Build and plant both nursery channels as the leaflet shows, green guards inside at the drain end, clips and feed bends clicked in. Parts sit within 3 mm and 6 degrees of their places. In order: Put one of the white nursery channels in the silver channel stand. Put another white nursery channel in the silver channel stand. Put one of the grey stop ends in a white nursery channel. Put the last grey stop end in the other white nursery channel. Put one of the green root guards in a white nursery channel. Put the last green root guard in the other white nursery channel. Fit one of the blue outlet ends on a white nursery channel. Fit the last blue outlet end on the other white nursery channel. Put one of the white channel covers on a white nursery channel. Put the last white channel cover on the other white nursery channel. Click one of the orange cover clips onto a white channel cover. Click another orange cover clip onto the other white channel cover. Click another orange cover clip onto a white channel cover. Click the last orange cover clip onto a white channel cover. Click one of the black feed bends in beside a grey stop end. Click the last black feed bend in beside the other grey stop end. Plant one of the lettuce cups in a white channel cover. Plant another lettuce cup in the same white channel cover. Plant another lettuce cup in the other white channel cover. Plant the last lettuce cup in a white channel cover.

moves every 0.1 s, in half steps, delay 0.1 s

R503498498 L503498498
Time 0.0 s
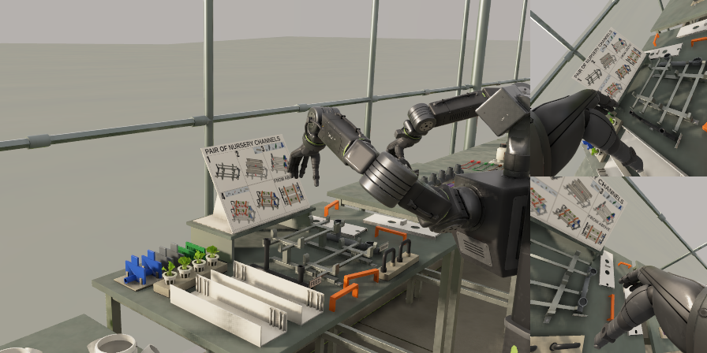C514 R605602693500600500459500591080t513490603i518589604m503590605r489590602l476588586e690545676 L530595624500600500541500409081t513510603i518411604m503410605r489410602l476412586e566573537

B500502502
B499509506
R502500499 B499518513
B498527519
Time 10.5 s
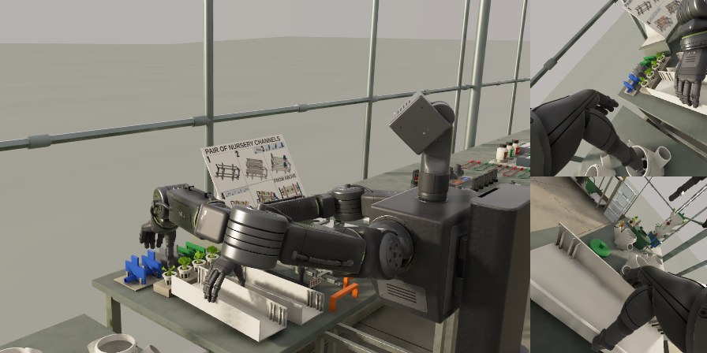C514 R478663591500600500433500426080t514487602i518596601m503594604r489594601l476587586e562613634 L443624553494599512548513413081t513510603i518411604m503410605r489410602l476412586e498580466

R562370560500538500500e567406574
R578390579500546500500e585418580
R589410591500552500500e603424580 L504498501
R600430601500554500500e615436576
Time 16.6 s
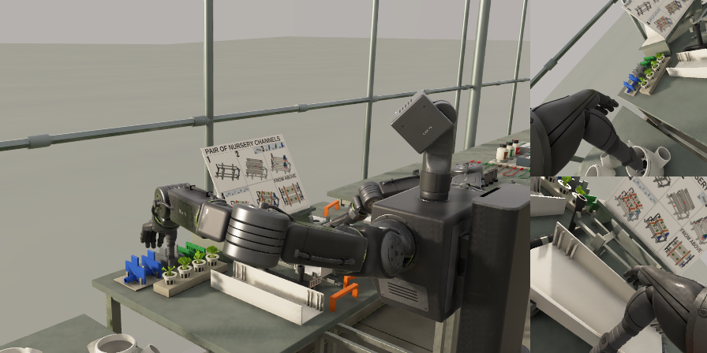C514 R561661675499600498424500565080t513475595i518604595m503603597r490603594l476597578e654603662 L443624553494599512548514413081t513510603i518411604m503410605r489410602l476412586e498580466

R502486498t500498498i500501499m500502498r500502498l499504497
R502462498i500502499
R489444486500494500500
R468438464500486500500l500501499e473474508
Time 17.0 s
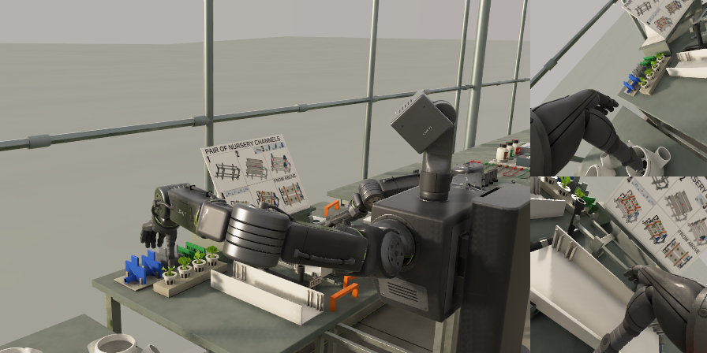C514 R561658675499600498424500565080t513473593i518605594m503605595r489606592l475601575e654603661 L443624553494599512548513413081t513510603i518411604m503410605r489410602l476412586e498580466

R444448440500470500500
R424462422500450500500
R416478414500436500500
R416490412500426500500
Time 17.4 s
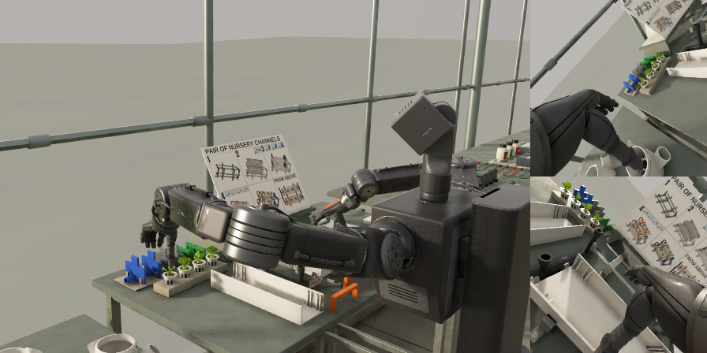C514 R551650665499600498413500549080t513473593i518605594m503606595r489606591l475602574e648599663 L443624553494599512548513413081t513510603i518411604m503410605r489410602l476412586e498580466

R418498413500424500500
R420502413500424502500e410486511
R418504413500424502500
R418506415500424502500
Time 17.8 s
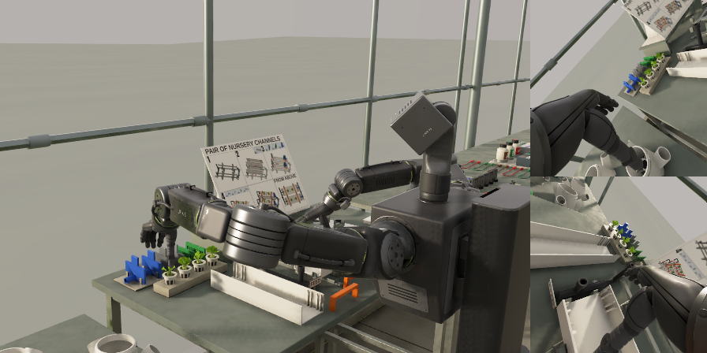C514 R537650651501600499400501507080t513473593i518605594m503606595r489606591l475602574e634596666 L443624553493599512548513413081t513510603i518411604m503410605r489410602l476412586e498580466

R418508415498424502500
R418510415498424502500
R420512415498424502500
R421516417500424502500
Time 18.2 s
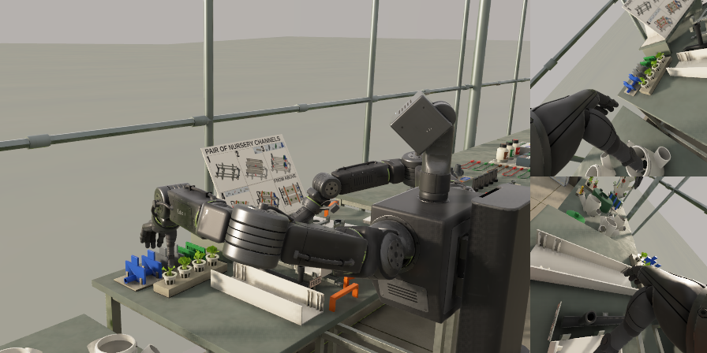C514 R522651637501600500407501464080t513473593i518605594m503606595r489606591l475602574e617596666 L443624553494599512548513413081t513510603i518411604m503410605r489410602l476412586e498580466

R423520416500430502500e381534468
R423528418498440502500e385536461
R433536428498456502500e401536458
R449546445498472502500e423538464
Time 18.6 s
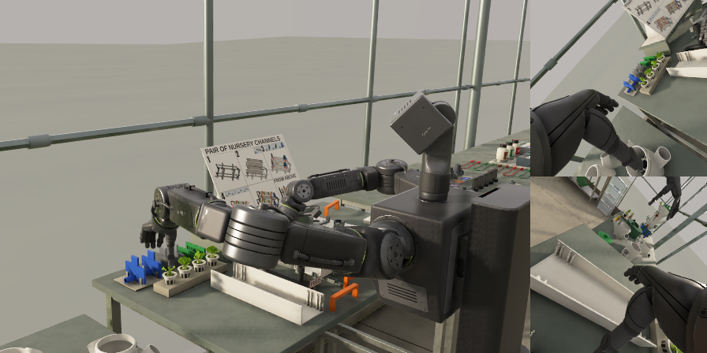C514 R509655623501600500428501430080t513473593i518605594m503606595r489606591l475602574e597602662 L443624553494599512548514413081t513510603i518411604m503410605r489410602l476412586e498580466

R470548466500486502500
R488538484
R499526494
hold
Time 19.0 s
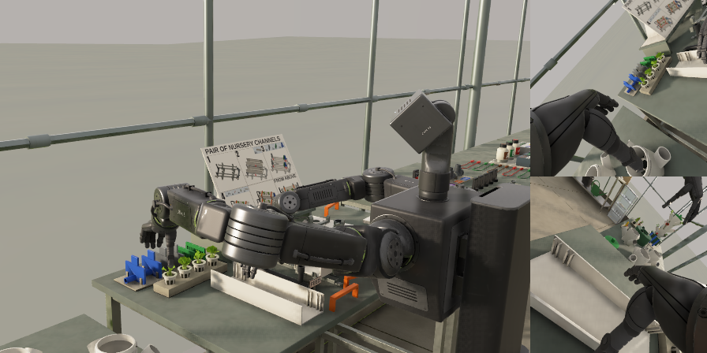C514 R503662617501600500435500424080t513473593i518605594m503606595r489606591l475602574e587607657 L443624553494599512548514413081t513510603i518411604m503410605r489410602l476412586e498580466

hold
hold
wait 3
R504500501
hold
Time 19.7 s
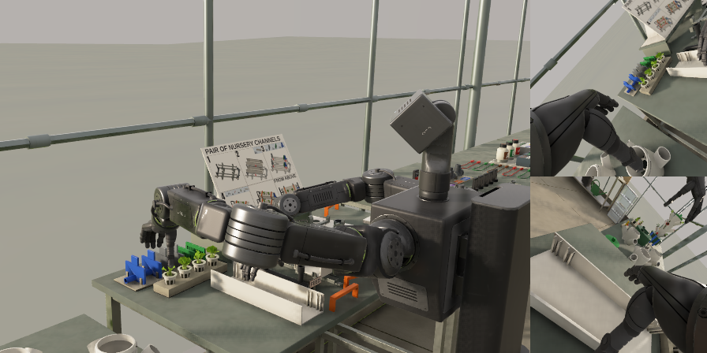C514 R503663617500600500435500424080t513473593i518605594m503606595r489606591l475602574e587608657 L443624553494599512548514413081t513510603i518411604m503410605r489410602l476412586e498580466

R504500501
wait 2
R502520502
R502540502500500502500
R502546502
R502536502
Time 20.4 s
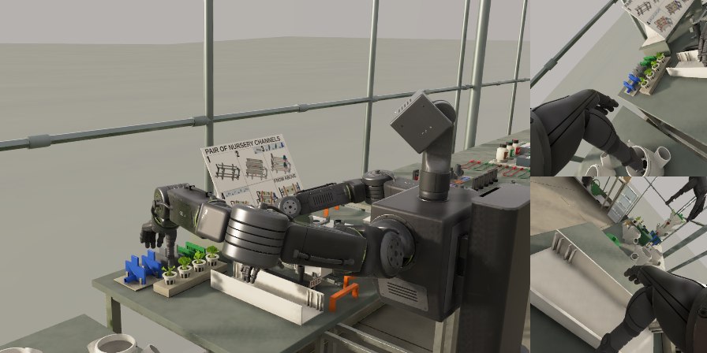C514 R503666618500600500435500424080t513473593i518605594m503606595r489606591l475602574e587610657 L443624553494599512548514413081t513510603i518411604m503410605r489410602l476412586e498580466

R502520502
hold
hold
hold
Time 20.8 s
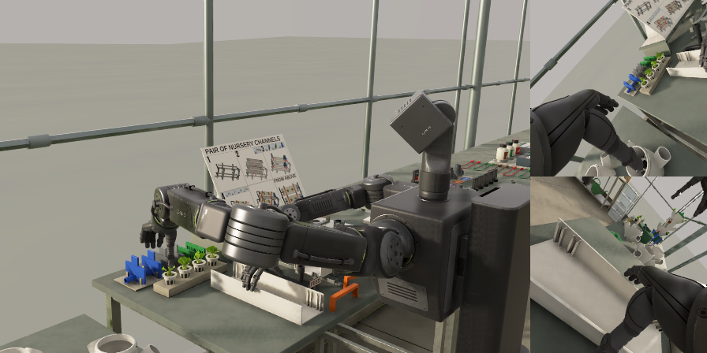C514 R503671618500600500435500424080t513473593i518605594m503606595r489606591l475602574e587613657 L443624553494599512548514413081t513510603i518411604m503410605r489410602l476412586e498580466

Rt500502502i500496503m500498502r500499502l501497503
Rt500504503i500494504m500495504r500496503l501495505
Ri500494504r500496504
Rt500503502i500494504m500495504r500495504l500496504
Ri500495503m500495503r500495503l500496504
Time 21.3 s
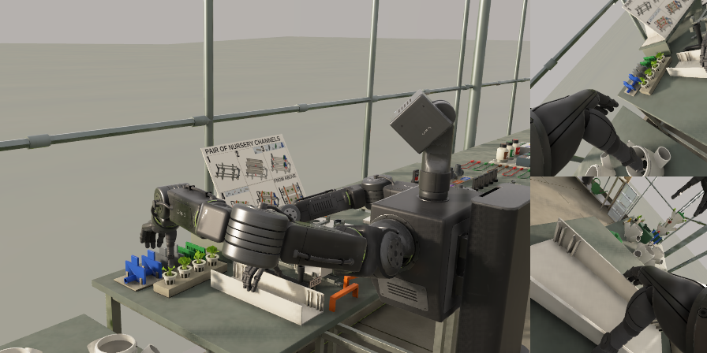C514 R503671618500600500435500424080t513476595i518600598m503602598r490603594l476598578e587613657 L443624553494599512548514413081t513510603i518411604m503410605r489410602l476412586e498580466

Rt500502502i500500499m500494504r500493504l500495504
Rt500503502i500501499m500494503r500494503
Rt500504503m500495503r500495503l500496503
Rt500504502i500501499m500499500r500501500l500496503
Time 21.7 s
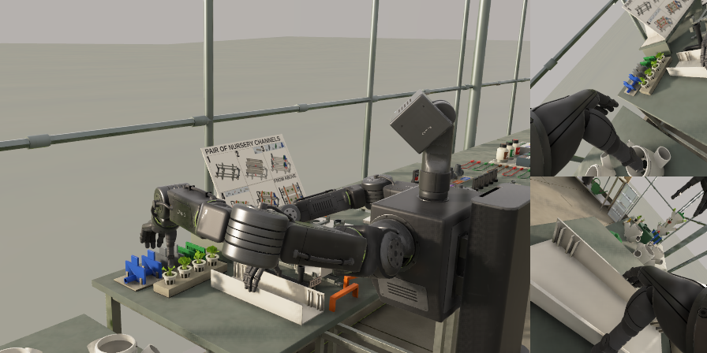C514 R503671618500600500435500424080t513479598i518599598m503596602r490596599l476592582e587613657 L443624553494599512548514413081t513510603i518411604m503410605r489410602l476412586e498580466

Rt500504502m500501499r500502499l501495504
Rt500503501i500498501m500497501r500499500l500499501
Rt500510503i499494503m500494502
Rt500518505i499490504m500492502r500497501l500501499
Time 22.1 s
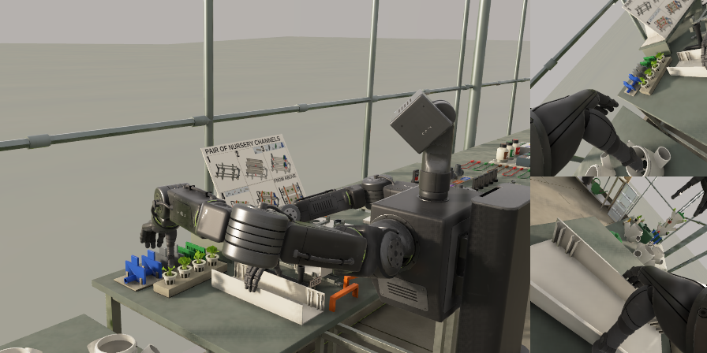C514 R503671618500600500435500424080t513483600i518599598m503595602r490596599l476588586e587613657 L443624553494599512548514413081t513510603i518411604m503410605r489410602l476412586e498580466

Rt500519504i500491503m500492501
Rt500520504i500492503m500490502r500497501l500499501
Rt500519504
Ri500491504r500496501
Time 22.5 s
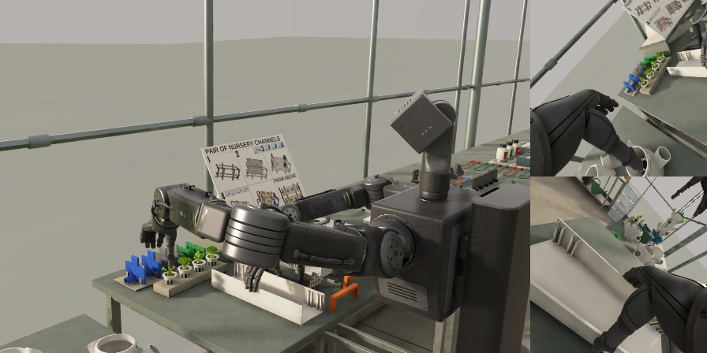C514 R503671618500600500435500424080t513486601i518595600m503594603r489595599l476589585e587613657 L443624553494599512548514413081t513510603i518411604m503410605r489410602l476412586e498580466

hold
Rm500489502
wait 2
Rt498518503r500497501
R502496500
R502472500
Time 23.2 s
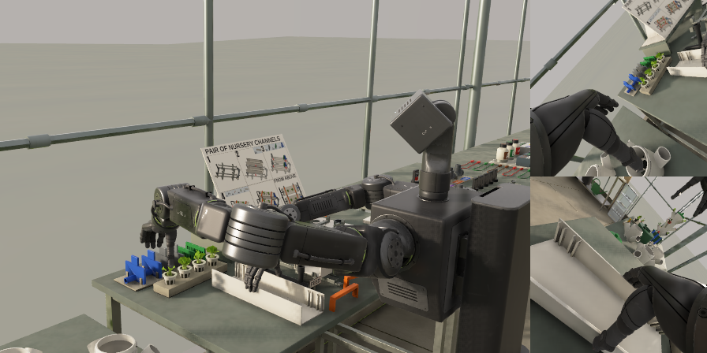C514 R503671618500600500435500424080t514487601i517596600m503595603r489595599l476588586e587613657 L443624553494599512548514413081t513510603i518411604m503410605r489410602l476412586e498580466

R502440502500504500500t497517503r501496501e503464505
R506398507500512500500e511438512
R509368512500524500500e519420512
R513352522500538502500e536406515
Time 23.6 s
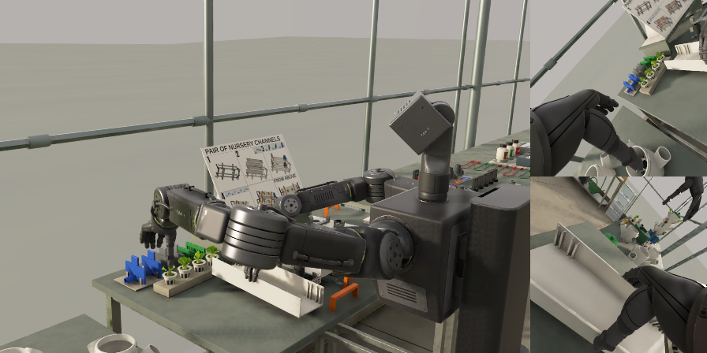C514 R503661619500600500432500427080t513487601i518596600m503595603r490595599l476588586e587608658 L443624553494599512548513413081t513510603i518411604m503410605r489410602l476412586e498580466

R518352535500550500500e546404513
R526360554500560500500e558408512
R532370571500564500500t496516503m501488502e566418510
R540390592500568500500e574432511
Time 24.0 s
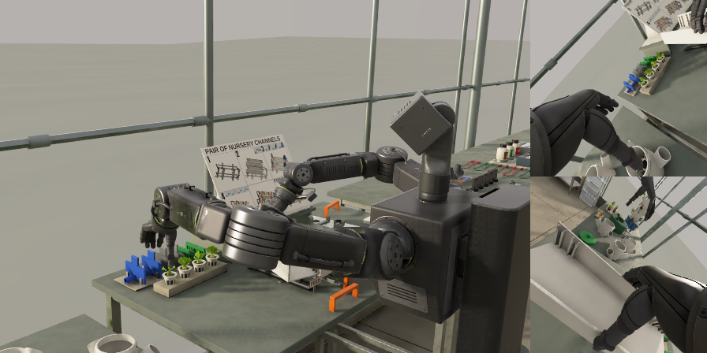C514 R506637625500600500414500450080t513487602i518596600m503595603r490595599l476588586e595592660 L443624553494599512548514413081t513510603i518411604m503410605r489410602l476412586e498580466

R546410609500568502500e578446510
R551438622500568500500e578464510
R555458631500568500500e576480510
R556480637500568500500e570492510
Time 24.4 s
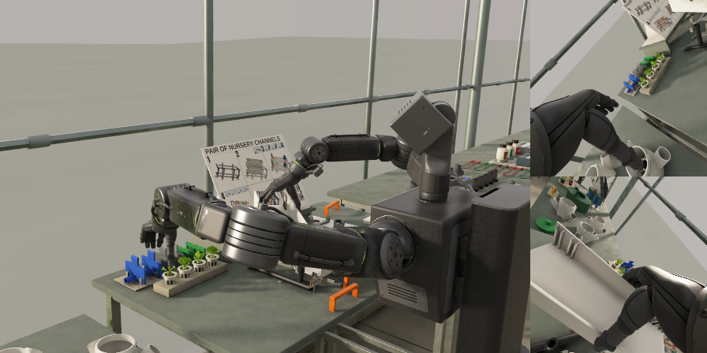C514 R513623643500600500401500487080t512487601i518596600m503595603r490595599l476588586e608582662 L443624553494599512548514413081t513510603i518411604m503410605r489410602l476412586e498580466

R559494641500568500500e563496507
R559504641500568500500t499516503m501489502r500495502e554498505
R559510641502566500500
R559518639502566500500
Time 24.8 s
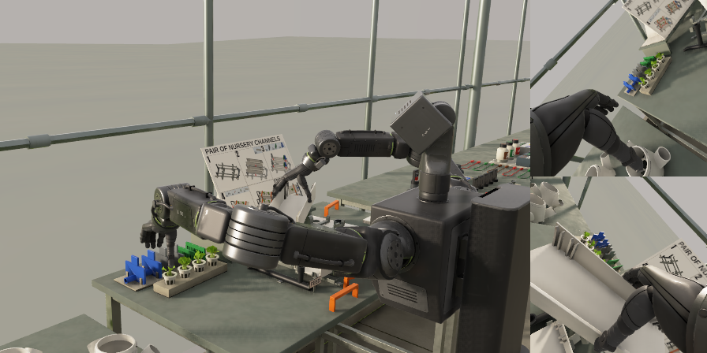C514 R523622667499600500404500527080t512487601i518596600m503595603r490595599l476588586e620581663 L443624553494599512548514413081t513510603i518411604m503410605r489410602l476412586e498580466

R556528635502562500500
R552542626502552500500r500494502
R546556609502538500500e512526508
R533566579502524500500e506526507
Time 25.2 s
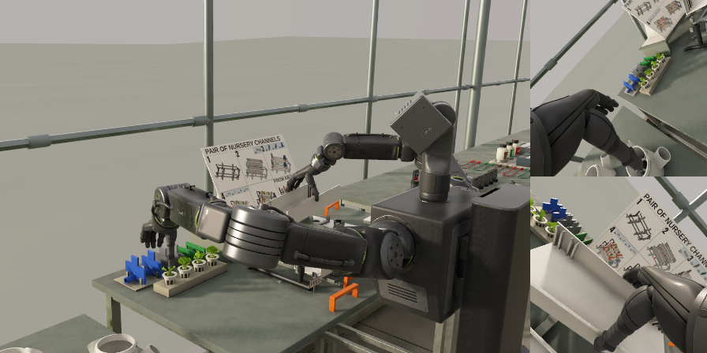C514 R532627689499600500418499558080t512487601i518596600m503595603r490595599l476588586e626583664 L443624553494599512548514413081t513510603i518411604m503410605r489410602l476412586e498580466

R523568550502514500500e501524506
R513556524e497520505
R506538509
R504520499
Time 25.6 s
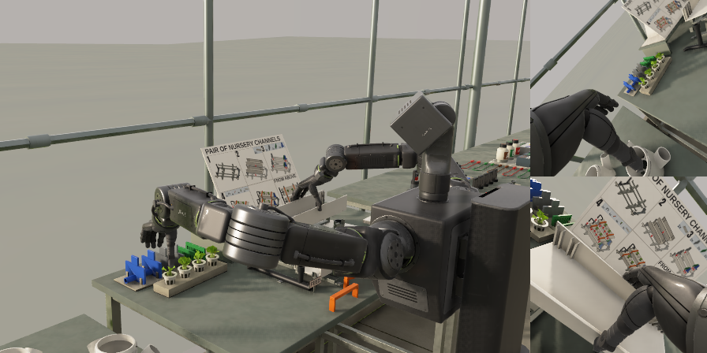C514 R535638698499600500423499564080t512487601i518596600m503595603r490595599l476588586e627587665 L443624554494599512548513413081t513510603i518411604m503410605r489410602l476412586e498580466

hold
R502500498
hold
hold
hold
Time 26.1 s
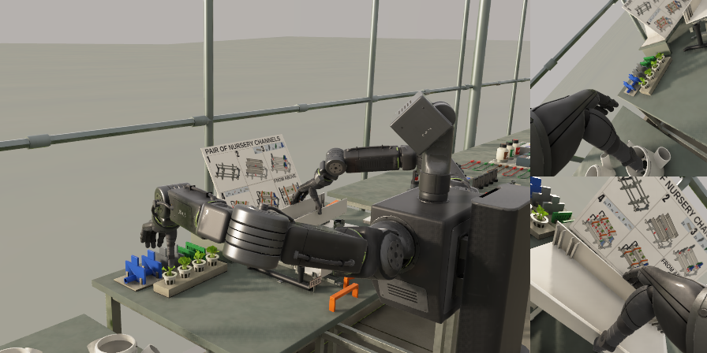C514 R535640698499600501423499564080t512487601i518596600m503595603r490595599l476588586e627588665 L443624553494599512548513413081t513510603i518411604m503410605r489410602l476412586e498580466

hold
hold
R501496496t499515503m500489502r500493503
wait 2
Ri500491503r500492503
hold
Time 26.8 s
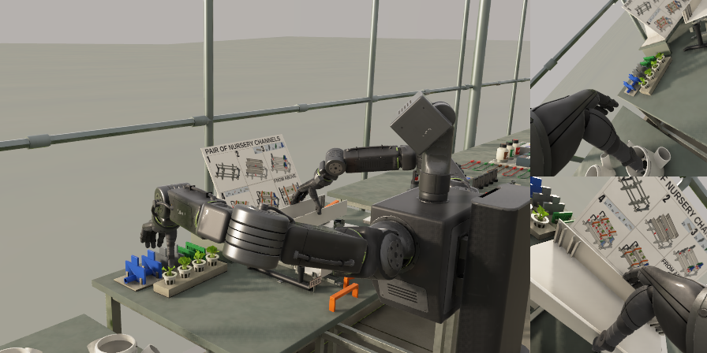C514 R535640698499600501423499564080t514486601i518596600m503594604r489594600l476588586e627588665 L443624553494599512548513413081t513510603i518411604m503410605r489410602l476412586e498580466

Rt497516503r501491503
hold
R504500499
R504506499
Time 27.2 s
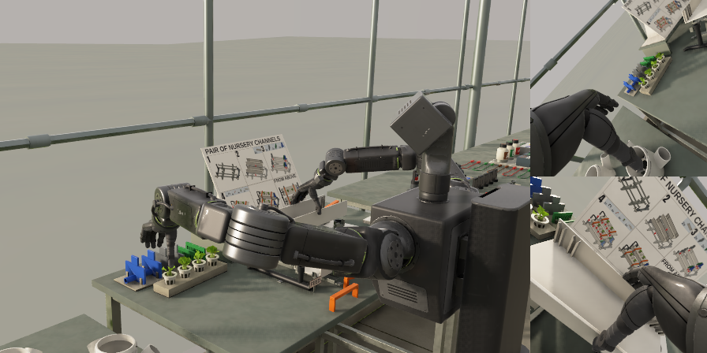C514 R535640698499600501423499564080t514486601i518595600m503594604r489594601l476588586e627588665 L443624553494599512548513413081t513510603i518411604m503410605r489410602l476412586e498580466

R506514501
R504522499t496516503r501491503
R504528499
R502530498
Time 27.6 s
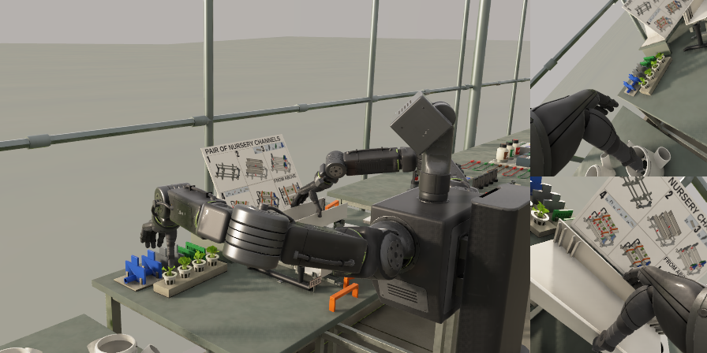C514 R535643698499600501423499564080t514486601i518595600m503594604r490594601l476588586e627589666 L443624553494599512548513413081t513510603i518411604m503410605r489410602l476412586e498580466

R502528500
R502524500t495516503r501490503
R504518499
R503512497
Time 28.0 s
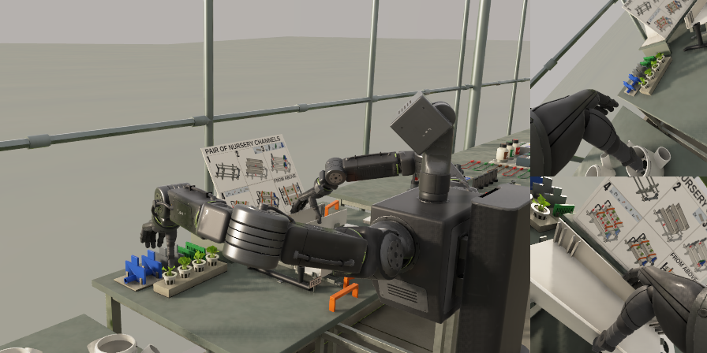C514 R535648698499600501423499564080t513486601i518595600m503594604r490594601l476588586e627592666 L443624553494599512548513413081t513510603i518411604m503410605r489410602l476412586e498580466

R502506498
hold
hold
hold
hold
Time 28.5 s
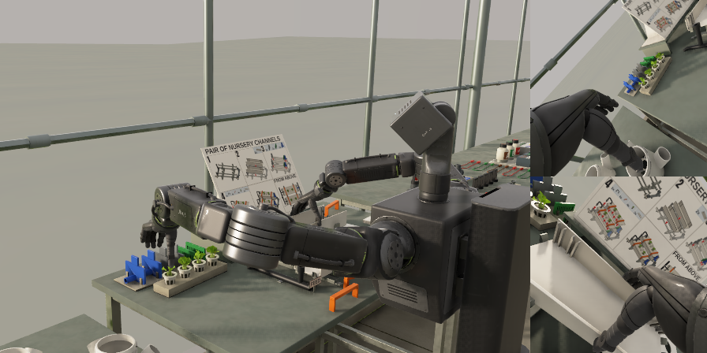C514 R535650698499600501423499564080t513486601i518595600m503594604r490594601l476588586e627592666 L443624553494599512548514413081t513510603i518411604m503410605r489410602l476412586e498580466

Rt496512502i500494502m501493501r500493502
Rt499504501i500498501m500498501r500498501
Rt500499500i500501500m500501500r500501500
Rt500498499i500501499m500501499r500501499l500502499
Rt500498499i500501499m500501499r500501499l500503498
Rt499498498i500502498m500502498r500502498l500503498
Rt500495497i500506496m500506495r500506496l501504497
Rt501492495i500507495m500508494r500508494l500508493
Rt499494496i500504497
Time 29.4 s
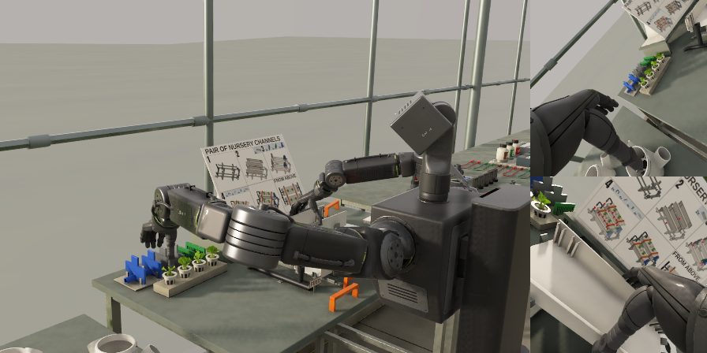C514 R535649698499600501423499564080t512482599i518600597m503598601r489598598l476590584e627592666 L443624553494599512548514413081t513510603i518411604m503410605r489410602l476412586e498580466

Rt500497498i500501500m500503498
Rt500499499i500499501m500500499
R502494500l499503497
R502474500
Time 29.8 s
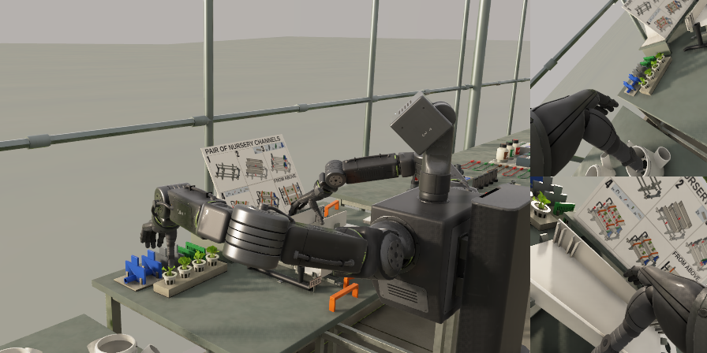C514 R535649698499600501423499564080t513475595i518603595m503604596r489605593l477595580e627592666 L443624553494599512548513413081t513510603i518411604m503410605r489410602l476412586e498580466

R504448499
R509416492l500503497e509468494
R517396486e518456490
R533396472e534460488
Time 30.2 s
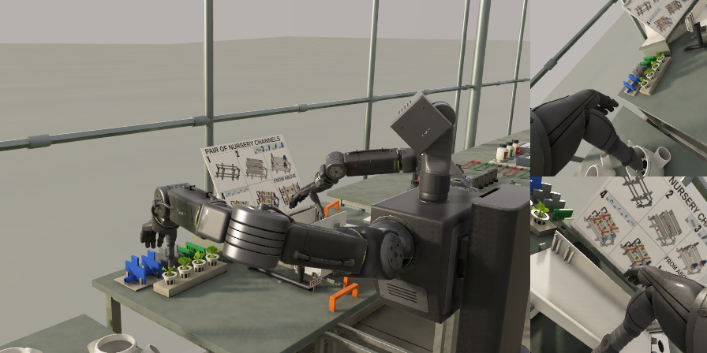C514 R536640697499600501423499564080t513475595i518603595m503604596r489605593l477596580e628590666 L443624553494599512548513413081t513510603i518411604m503410605r489410602l476412586e498580466

R547408461l499503497
R552430456
R549448461l499503497
R536464470l499503497
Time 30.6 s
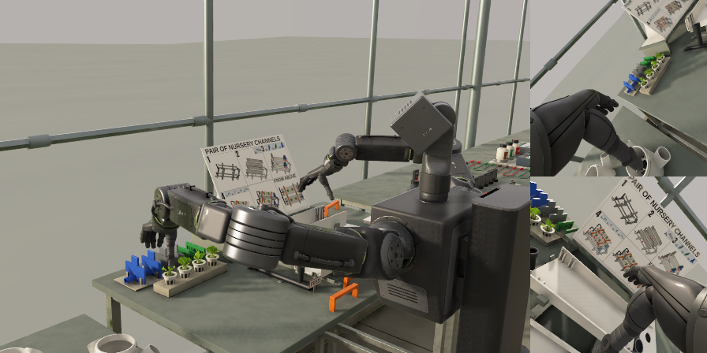C514 R543626691499600501423498564080t513475595i518603595m503604596r489605593l477597579e635585664 L443624553494599512548514413081t513510603i518411604m503410605r489410602l476412586e498580466

R524476480l499503497
R514488489
R507494494
hold
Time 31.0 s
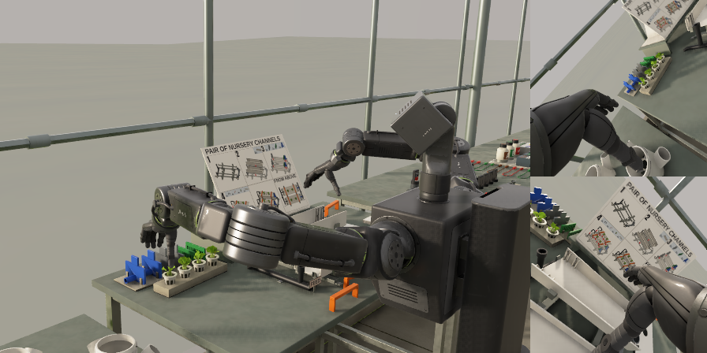C514 R547622688499600501423499564080t513475595i518603595m503604596r489605593l476598578e640584663 L443624553494599512548513413081t513510603i518411604m503410605r489410602l476412586e498580466

hold
hold
R502500500 B501500503
B503498512
B507494524
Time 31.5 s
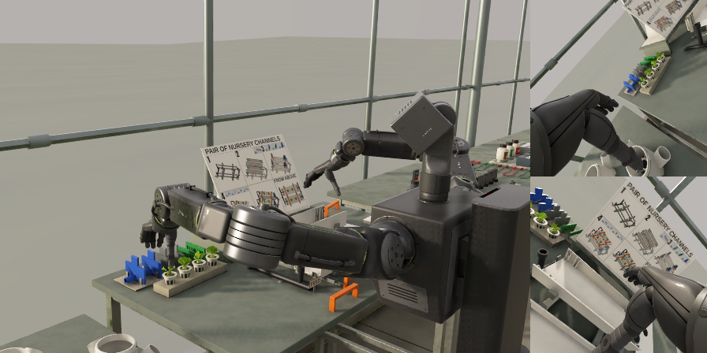C514 R546622688499600501423499564080t513475595i518603595m503604596r489605593l476598577e640584663 L443624553493599512548514413081t513510603i518411604m503410605r489410602l476412586e498580466

B512491537
B516488548
B519486558
B522484567
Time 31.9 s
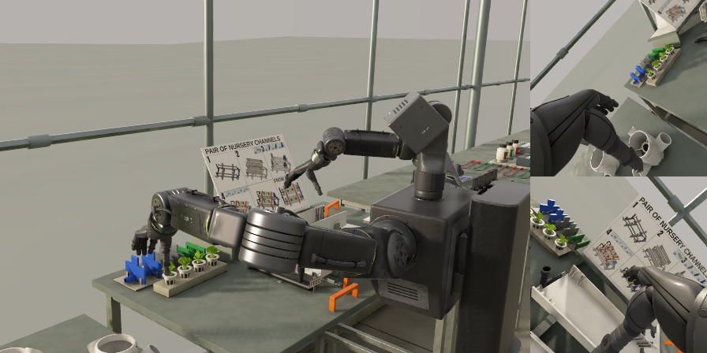C514 R527622687499600501416499554080t513475595i518603595m503604596r489605593l476599577e626584671 L441624540492599511558514420081t513510603i518411604m503410605r489410602l476412586e505580461

B524483573
B526482577
B526482579
B526482580
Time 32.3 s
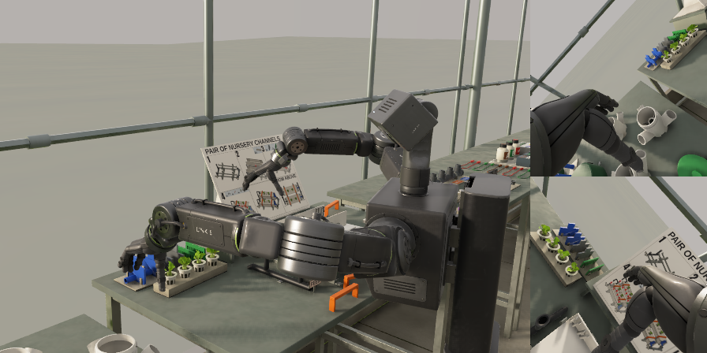C514 R494622679499600501406499535080t513475595i518603595m503604596r489605593l476599577e595584685 L441624518490599509574514434081t513510603i518411604m503410605r489410602l476412586e520580454

B525482577
B524483573
B522484566
B519486557
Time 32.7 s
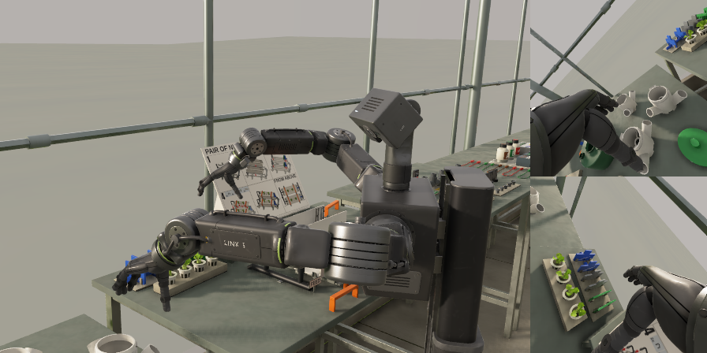C514 R463622664499600500401499514080t513475595i518603595m503604596r489605593l476599577e559584692 L446624495488599507586514452081t513510603i518411604m503410605r489410602l476412586e537580450

B515489547
B511492536
B507494523
B503497510
